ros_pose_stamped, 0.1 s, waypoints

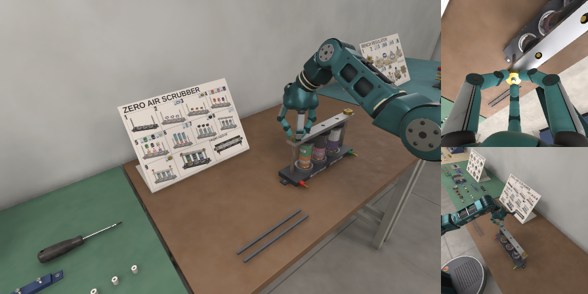R 506 -78 972, 0 0 -100, -96 -28 0, 20, tips 0 -20 151, 15 9 151, -16 9 151. Base. Camera 109 435 1336, 72 -44 -53, -56 -82 -8
pose: {position: {x: 0.5056, y: -0.0780, z: 0.9722}, orientation: {x: -0.801, y: 0.599, z: -0.001, w: 0.002}}
gripper: {position: 0.0201}
thumb: {thumb_x: 0.0000, thumb_y: -0.0195, thumb_z: 0.1515}
index: {index_x: 0.0149, index_y: 0.0086, index_z: 0.1508}
middle: {middle_x: -0.0158, middle_y: 0.0091, middle_z: 0.1510}
base: {forward: 0.0000, left: 0.0000, turn_left: 0.000}

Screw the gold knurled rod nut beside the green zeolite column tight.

pose: {position: {x: 0.5067, y: -0.0777, z: 0.9714}, orientation: {x: -0.802, y: 0.597, z: -0.001, w: -0.001}}
gripper: {position: 0.0065}
thumb: {thumb_x: 0.0000, thumb_y: -0.0202, thumb_z: 0.1514}
index: {index_x: 0.0138, index_y: 0.0085, index_z: 0.1507}
middle: {middle_x: -0.0147, middle_y: 0.0091, middle_z: 0.1509}
base: {forward: 0.0002, left: 0.0000, turn_left: 0.000}
